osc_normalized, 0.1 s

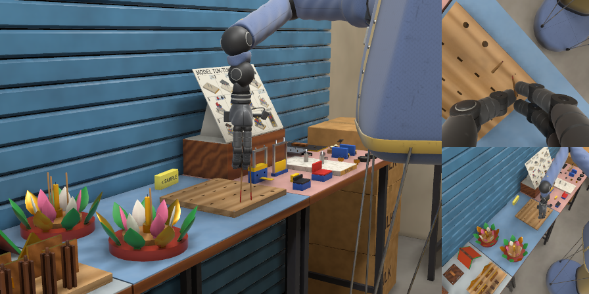R 493 -328 132, 2 1 -100, -28 96 1, 0, tips 0 -10 176, 15 8 179, -15 8 177. Base. Camera 274 1370 503, 16 -97 -19, -99 -16 -1

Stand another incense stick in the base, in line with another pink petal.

[0.023, 0.034, 0.084, 0.002, -0.001, 0.027, 1.00, 0.000, 0.000, 0.000, 0.000, 0.000, 0.000, 0.000, 0.000, 0.000, 0.000, 0.000, 0.000]
